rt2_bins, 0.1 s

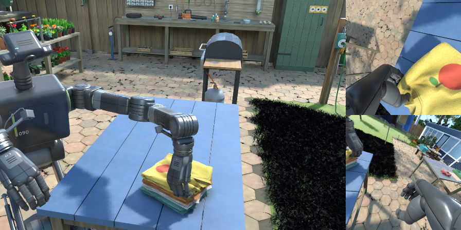R 612 -88 211, 0 18 -98, 96 28 5, 36, tips 15 22 124, 21 72 125, 4 72 125, -12 73 121, -27 74 109. L 670 340 93, -5 50 -86, -30 82 49, 29, tips 15 -25 125, 21 -69 126, 4 -69 125, -13 -69 122, -28 -71 109. Base. Camera 1277 -154 708, -74 53 -42, 58 82 2

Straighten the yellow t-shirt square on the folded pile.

0 128 128 128 128 128 128 160 128 128 128 128 128 128 128 128 128 128 128 128 128 128 128 130 129 128 128 124 128 179 128 128 128 128 128 128 128 128 128 128 128 128 128 128 128 128 128 128
